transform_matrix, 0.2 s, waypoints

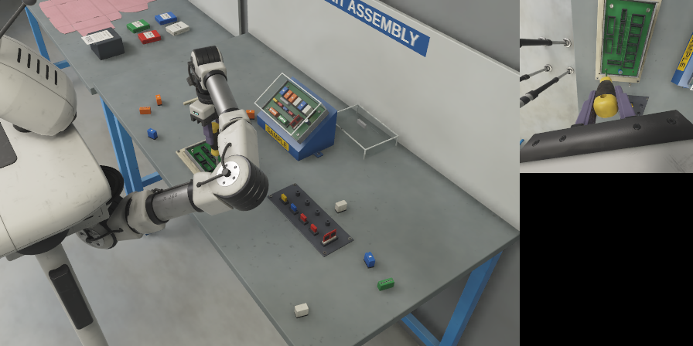R 594 108 194, 1 -1 -100, 95 30 0, 31. Base. Camera 111 -853 1044, 40 62 -68, 83 -55 -1
matrix: -0.304 0.953 0.007 0.594 0.953 0.304 -0.015 0.108 -0.016 0.002 -1.000 0.194; gripper: 0.031
base: 0.000 0.000 0.000

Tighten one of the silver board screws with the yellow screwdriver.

matrix: 0.230 0.973 -0.002 0.593 0.973 -0.230 -0.016 0.108 -0.016 0.002 -1.000 0.191; gripper: 0.022
